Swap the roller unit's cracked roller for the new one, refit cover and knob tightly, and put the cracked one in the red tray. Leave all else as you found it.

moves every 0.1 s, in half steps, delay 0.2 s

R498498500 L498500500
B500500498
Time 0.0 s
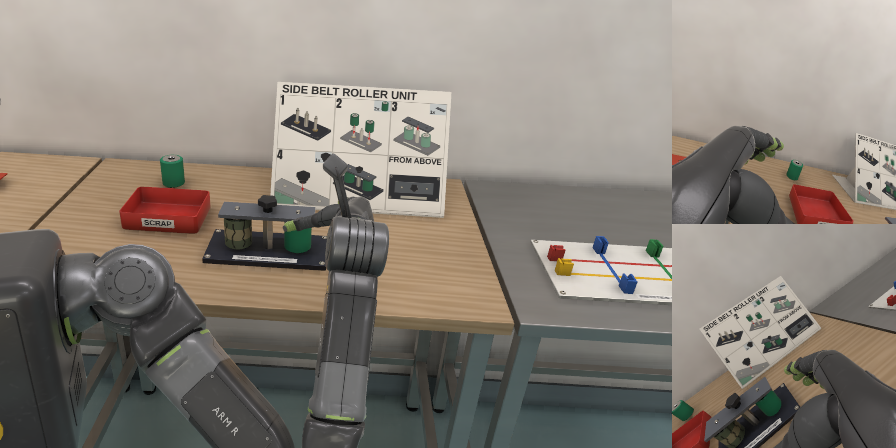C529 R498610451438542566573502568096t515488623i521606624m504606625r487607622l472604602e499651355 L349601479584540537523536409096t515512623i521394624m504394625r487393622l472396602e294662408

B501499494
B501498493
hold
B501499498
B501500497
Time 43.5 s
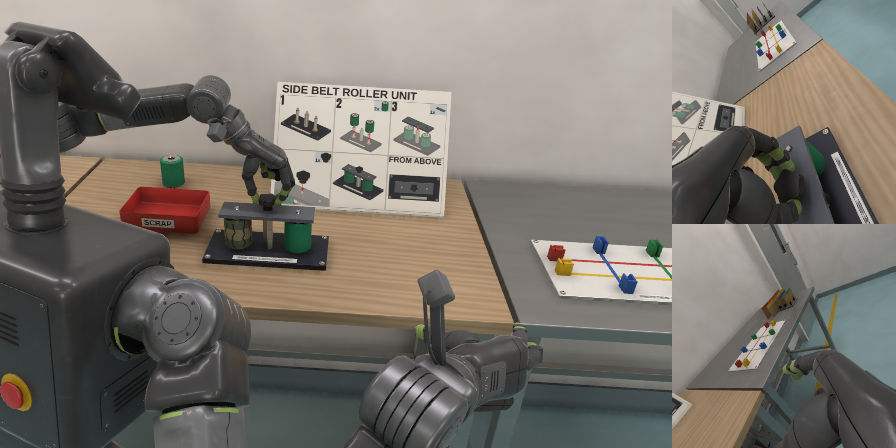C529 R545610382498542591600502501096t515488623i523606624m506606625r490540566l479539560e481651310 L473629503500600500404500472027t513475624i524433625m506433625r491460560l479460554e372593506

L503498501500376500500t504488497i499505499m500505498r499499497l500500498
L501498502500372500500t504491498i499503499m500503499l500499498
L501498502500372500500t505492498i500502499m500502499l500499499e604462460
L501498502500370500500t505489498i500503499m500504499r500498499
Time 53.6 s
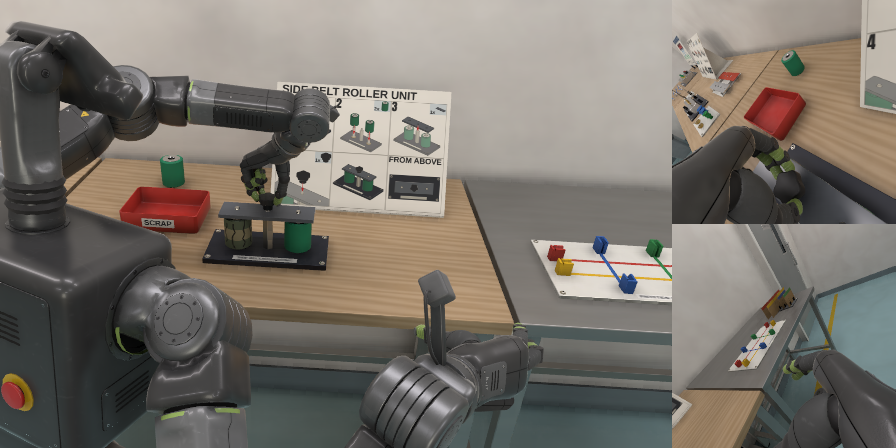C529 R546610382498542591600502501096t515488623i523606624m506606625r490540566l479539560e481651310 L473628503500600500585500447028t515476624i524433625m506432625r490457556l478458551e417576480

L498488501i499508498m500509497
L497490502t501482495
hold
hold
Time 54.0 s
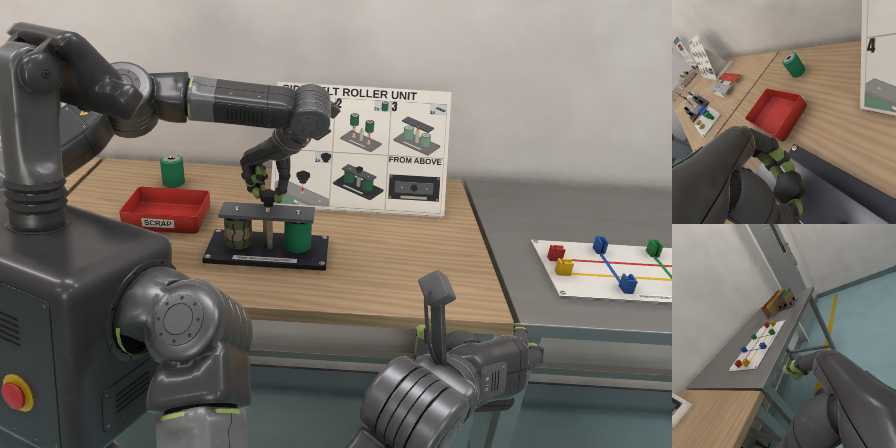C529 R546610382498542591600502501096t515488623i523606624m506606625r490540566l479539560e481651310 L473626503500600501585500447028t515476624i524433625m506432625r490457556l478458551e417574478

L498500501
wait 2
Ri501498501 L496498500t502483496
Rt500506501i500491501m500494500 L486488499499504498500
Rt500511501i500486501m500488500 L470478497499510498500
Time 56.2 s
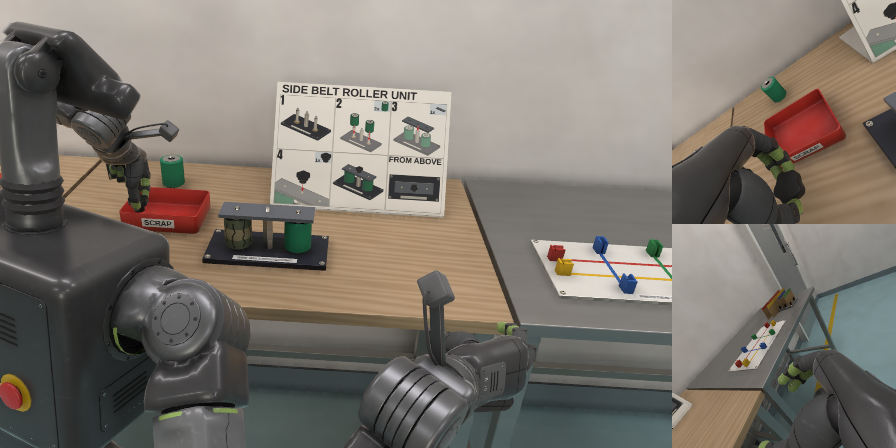C529 R545609381498542591600502501065t515507624i523587626m506586625r490540566l479539560e481651310 L409634496500600500505500400028t515475624i524433625m507432625r490457556l478458551e336566491

L498586501498522501500t502480495i498510498
L498562501499514498500t501485497i499507499m500508498
L499538503t500495499i500502499m500503499
L501524502t500501500i500499500m500499500
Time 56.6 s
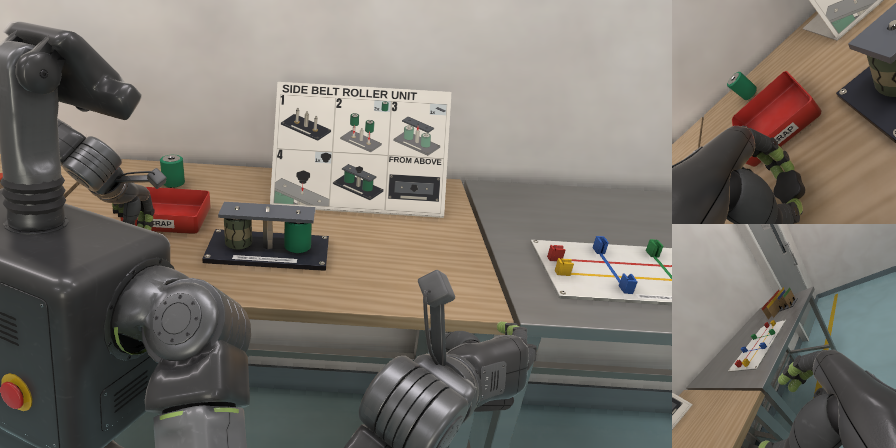C529 R545609382498542591600502501065t515507624i523587626m506586625r490540566l479539560e481651310 L409651496499600500489500401028t515475624i524433625m507432625r490457556l478458551e335577496

L501512502m500499500
Lt500501500i500498500m500498500
Lt500502500i500498500m500498500
Lt500505500i500494500m500493500r500501501l500501501
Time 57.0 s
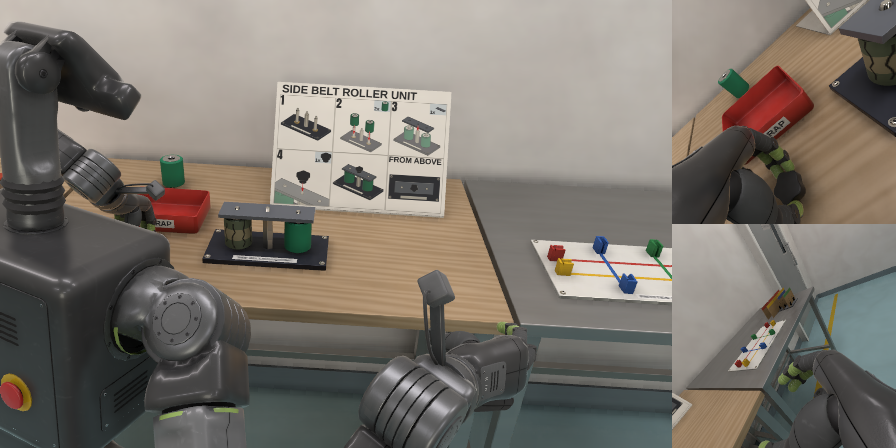C529 R545610382498542591600502501065t515507624i523587626m506586625r490540566l479539560e481651310 L409654496500600500488500401032t515478624i524431625m507430626r490457556l478458551e336579497

Lt500509500i500491500m500491500r500501502
Lt500507500r500500505l501502505
Lr500501504l501501504
R500498504 L500500504i500498500r500501506l501502504
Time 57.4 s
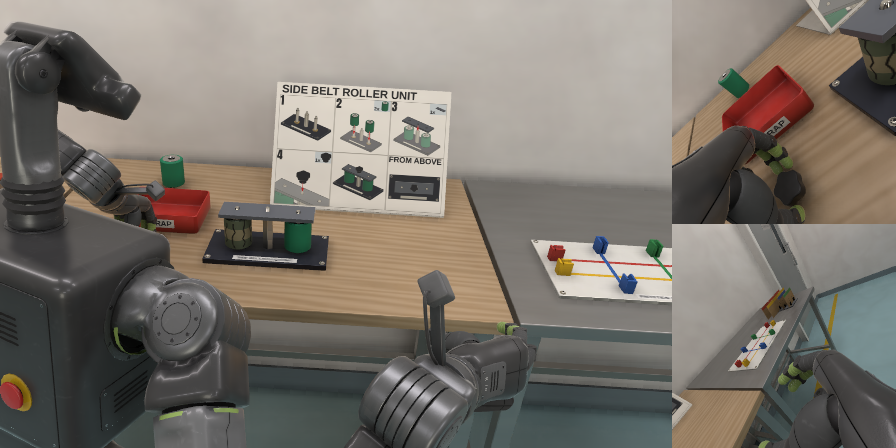C529 R545610381498542591600502501065t515507624i523587626m506586625r490540566l479539560e481651310 L409654496500600500488500401048t515485624i524423625m507422626r490458558l478460552e336579497

Ll501502503
Lr500501505l501501503
R499498503 Lr500500502
Lr500500502
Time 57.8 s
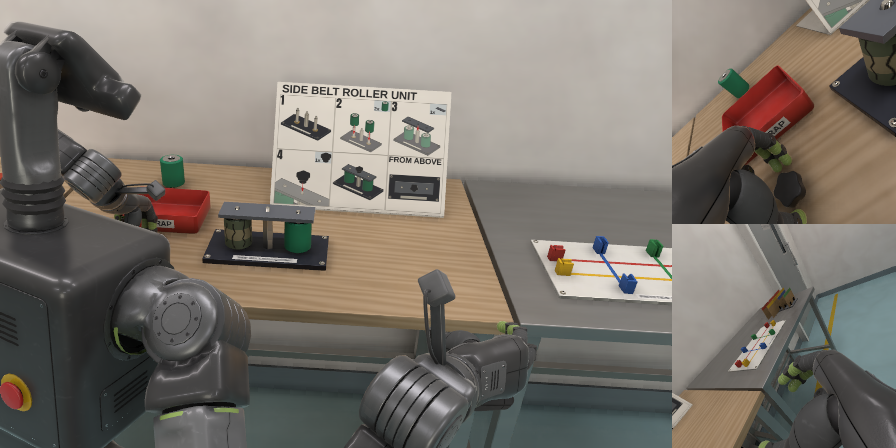C529 R546609382498542591600502501065t515507624i523587626m506586625r490540566l479539560e481651310 L409654496500600500488500401051t515486624i524421625m507421626r490460564l479462558e336579497

Ll500499501
L499488503t500505500i500495500m500495499
L499468503t500508500i500491500m500491499
L501444502499502494500e471476475
L505426501497506483500e443480464
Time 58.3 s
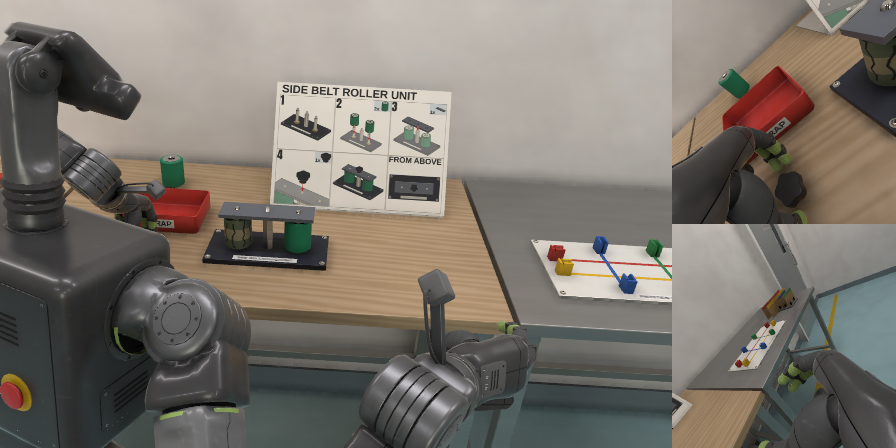C529 R545609382498542591600502501065t515507624i523587626m506586625r490540566l479539560e481651310 L409652496500600500488500401059t515490624i524416625m507416625r490459566l479461559e335578496

L508424502493512474500
L512436504491514466500
L513452506491516461500
L515462505489516460500
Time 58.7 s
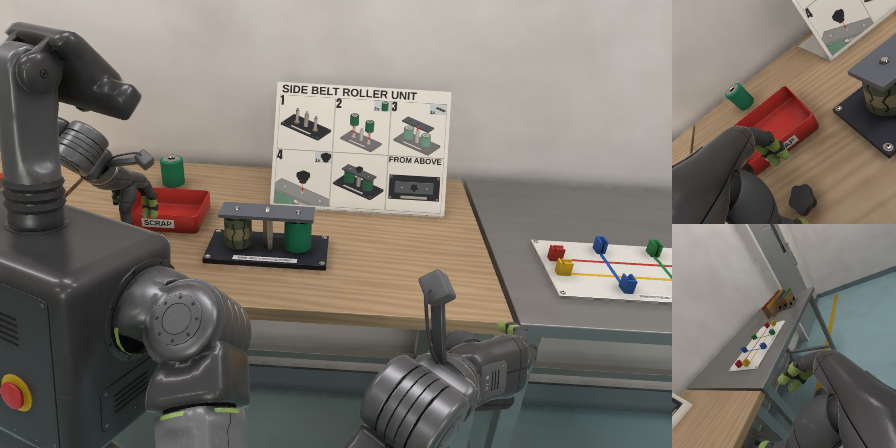C529 R545609382498542591600502501065t515507624i523587626m506586625r490540566l479539560e481651310 L411639496514599496482499402067t514494624i524412625m507412625r490459566l479461559e323578489

L516468504489516460500
L516470504489516460500
L516472504491514461500
L514472503491514461500
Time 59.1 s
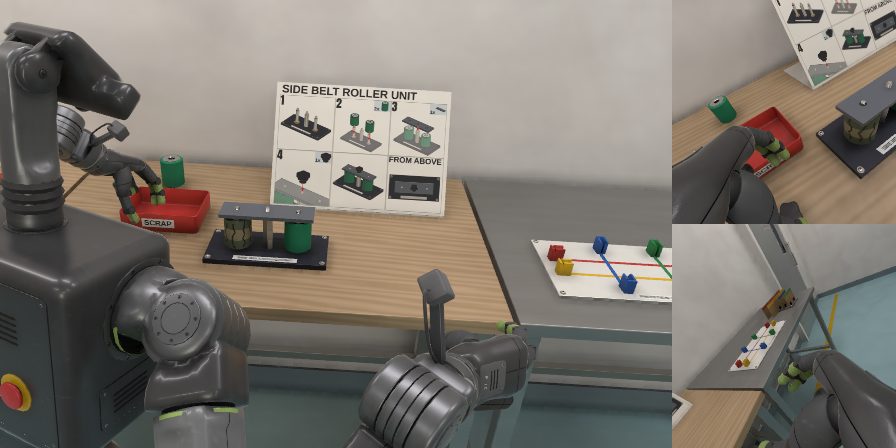C529 R545609382498542591600502501065t515507624i523587626m506586625r490540566l479539560e481651310 L415632496538592487472498404067t514494624i524412625m507412625r490459566l479461559e310587483

L512476504492512467500
L509482504494510475500
L507488503498506485500
L504496502498502492500
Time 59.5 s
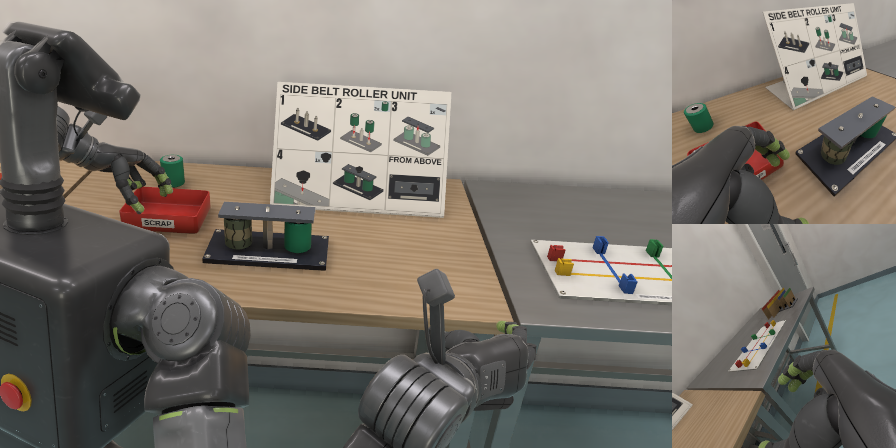C529 R545609382498542591600501501065t515507624i523587626m506586625r490540566l479539560e481651310 L418627496555581479464500407067t514494624i524412625m507412625r490459566l479461559e303594479

hold
L501500502
hold
hold
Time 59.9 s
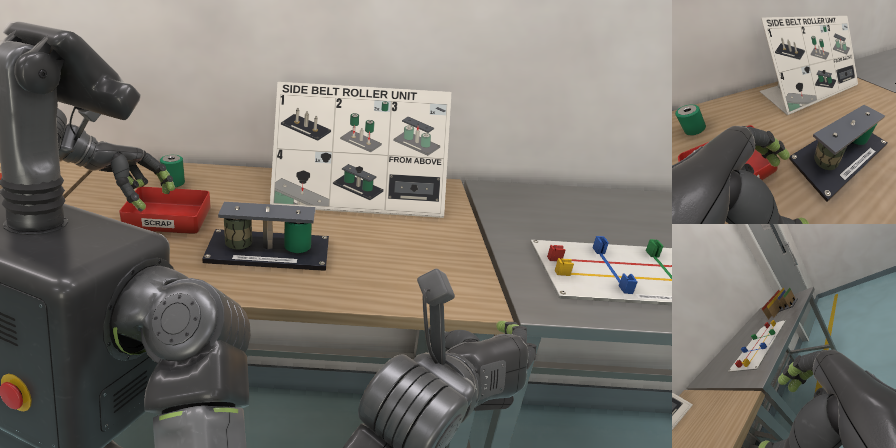C529 R545609382498542591600501501065t515507624i523587626m506586625r490540566l479539560e481651310 L418626496558579477463500407067t514494624i524412625m507412625r490459566l479461559e303595478

hold
L501500502
L503500501
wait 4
R499498505
R496498509502496503500
R494498518506492506500
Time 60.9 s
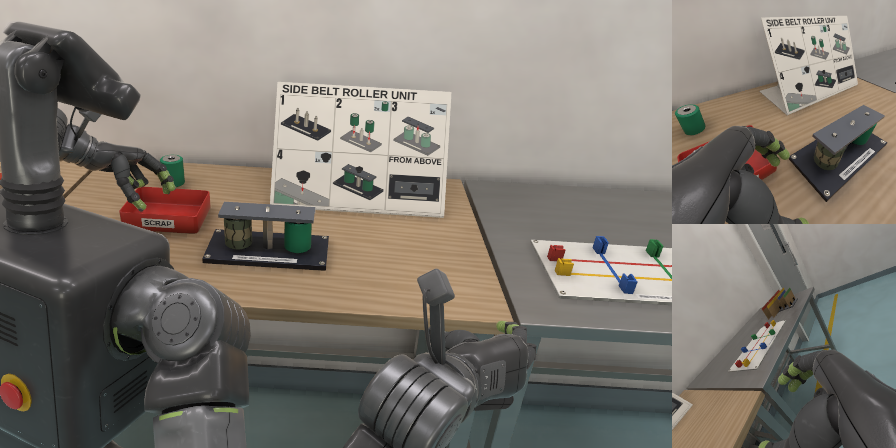C529 R545609382498542591600502501065t515507624i523587626m506586625r490540566l479539560e481651310 L419627496558579477463500407067t514494624i524412625m507412625r490459566l479461559e303595478

R490498525508488509500
R484498535509486511500
R478498544511480514500
R473496552514476519500
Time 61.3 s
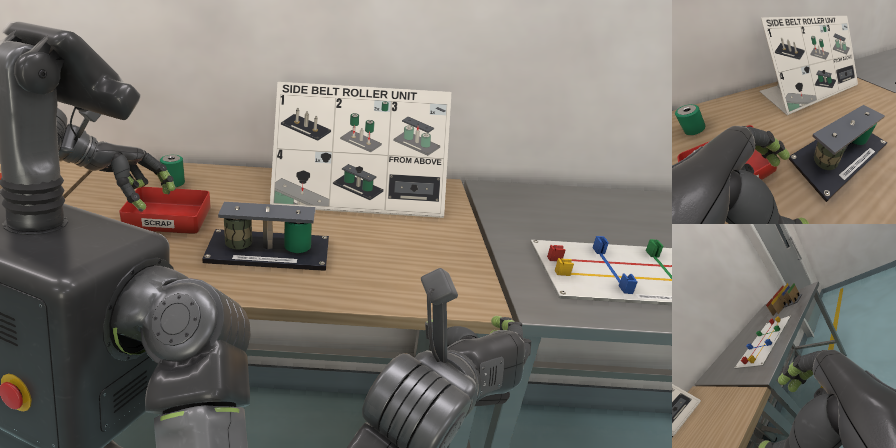C529 R544609385492538592600505506065t515507624i523587626m506586625r490540566l479539560e483651311 L419627496558579477463500407067t514494624i524412625m507412625r490459566l479461559e303595478

R469494556516472523500
R461490559517468527500
R453488561517464532500
R447484563518460538500e537494510
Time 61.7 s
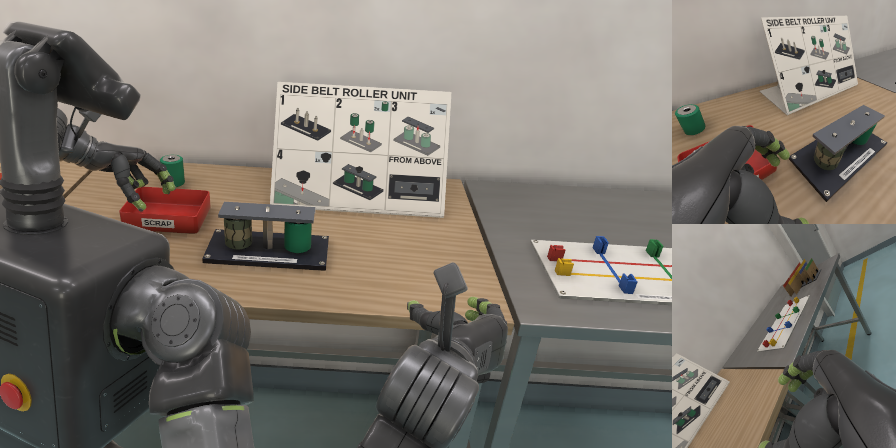C529 R538608394473527592596516523065t515507624i523587626m506587625r490540566l479539560e488652312 L419627496558579477463500407067t514494624i524412625m507412625r490459566l479461559e303595478

R442482563518458541500
R434478561518454545500
R429474557516452549500
R426468552512448554500
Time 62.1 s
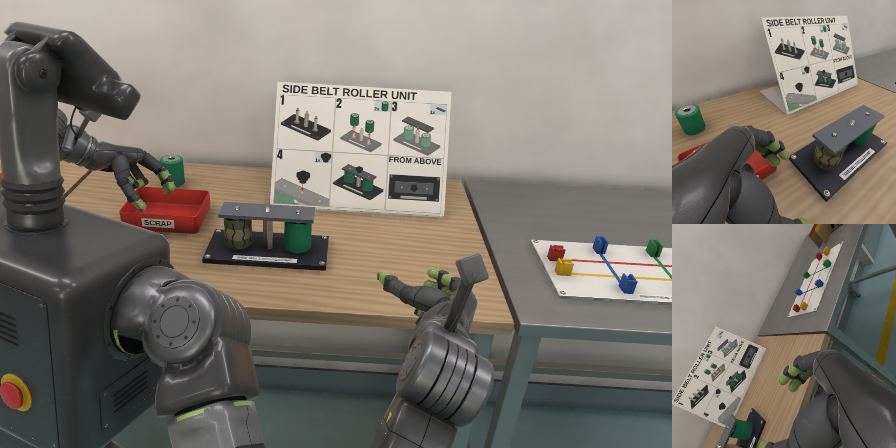C529 R526604406446507584580534549065t515507624i523587626m506587625r490540566l479539560e496651315 L419626496558579477463500407067t514494624i524412625m507412625r490459566l479461559e303595478

R425464546508444559500
R427460537502442562500
R430458531497442565500
R436454525492440568500
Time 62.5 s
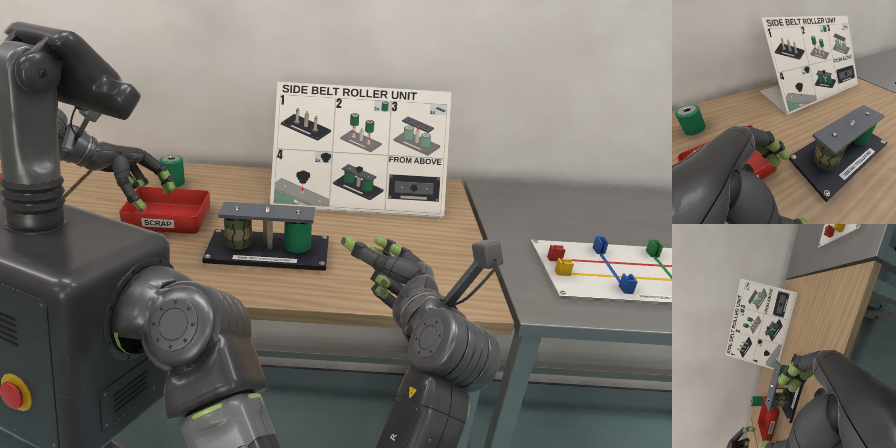C529 R511597414424477560543552574065t515507624i523587626m506587625r490540566l479539560e505649320 L419627496558579477463500407067t514494624i524412625m507412625r490459566l479461559e303595478

R442450521485438572500
R450448518480436575500
R459448518471434576500
R470448520464434576500
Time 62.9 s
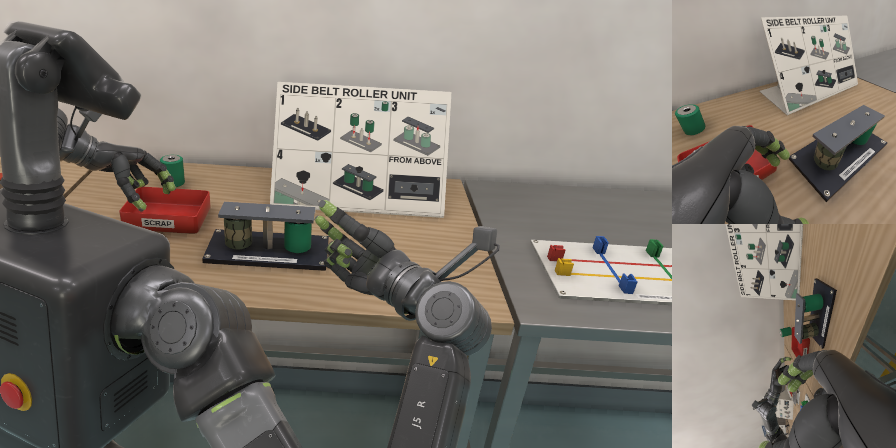C529 R499587417424444532485563576065t515507624i523587626m506587625r490540566l479539560e516645325 L419627496558579477463500407067t514494624i524412625m507412625r490459566l479461559e303595478

R482450525458432577500e555464541
R491454531452434578500e550464540
R502460541446436577500e547460539
R513464553439438577500e544456539
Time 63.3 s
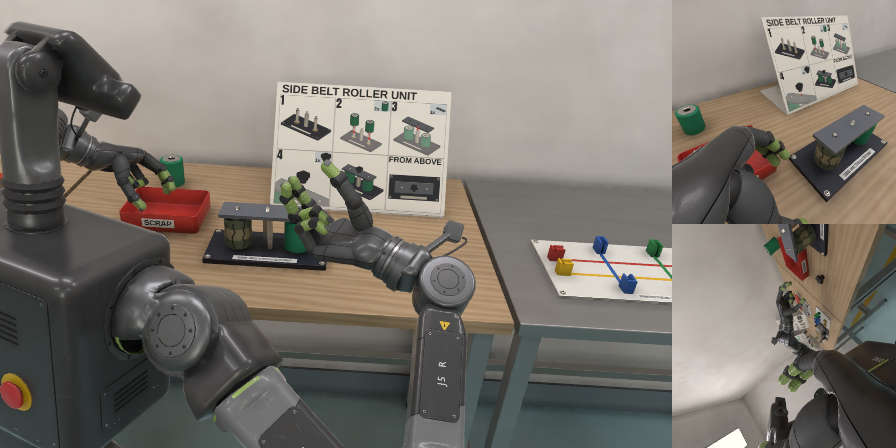C529 R495576421449416520427554542065t515507624i523587626m506587625r490540566l479539560e526638332 L419627496558579477463500407067t514494624i524412625m507412625r490459566l479461559e303595478

R527468563437444578500
R541472576434454580500
R555478586433462583500
R565488592430470582500e519478524
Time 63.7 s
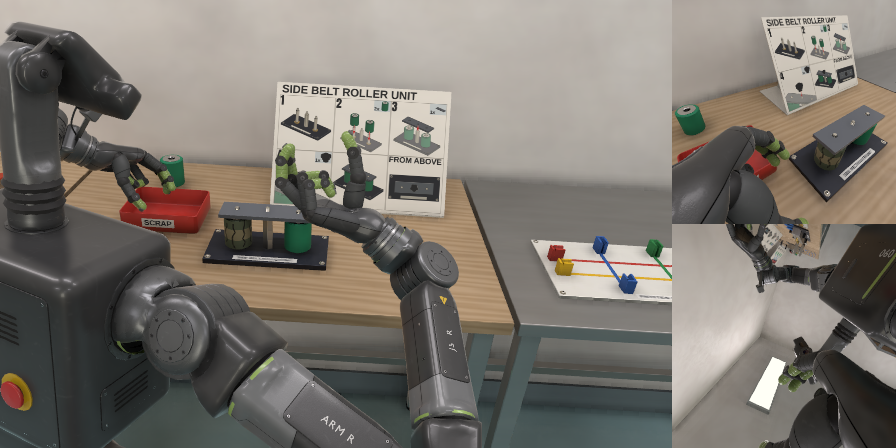C529 R500570432483411541401515493065t515507624i523587626m506587625r490540566l479539560e534629339 L419627496558579477463500407067t514494624i524412625m507412625r490459566l479461559e303595478

R569502594427472584500e513490525
R569522598422472587500e510502520
R564548602417472588500e507512524
R556570597422474580500e504534526
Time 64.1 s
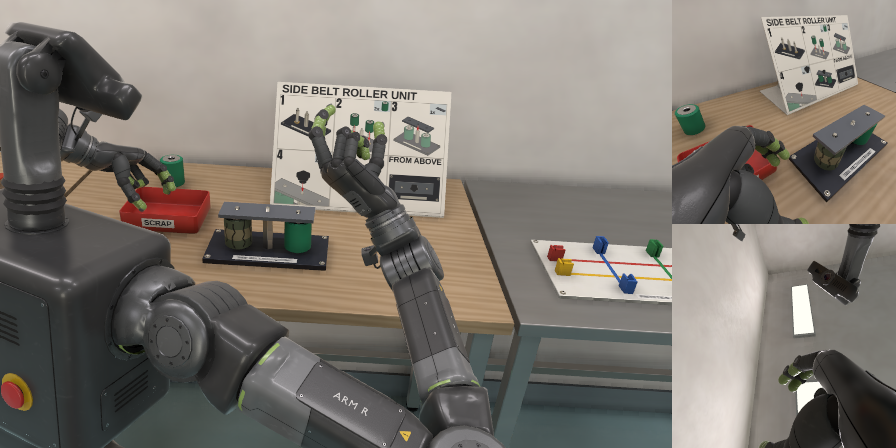C529 R513569451513438577413455479065t515507624i523587626m506587625r490540566l479539560e538625343 L419627496557579477463500407067t514494624i524412625m507412625r490459566l479461559e303595478

R546580584433478567500e498554536
R531580575444480555500e496566544
R516578572450482549500e495568554
R499576575451480546500e497562565
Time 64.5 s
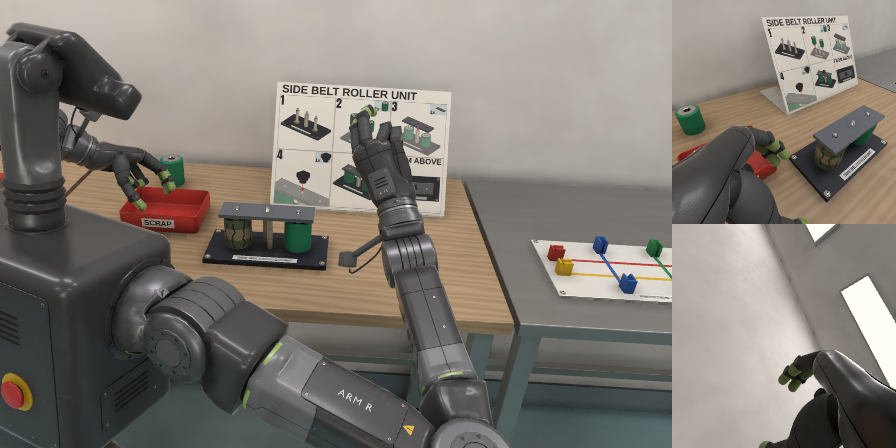C529 R524584469517489598448415499065t515507624i523587626m506587625r490540566l479539560e538632349 L419627496558579477463500407067t514494624i524412625m507412625r490459566l479461559e303595478

R481570577452478543500e499552575
R465564577452478541500e500544582
R448560576453476538500e500534589
R436554572451476535500e501524593
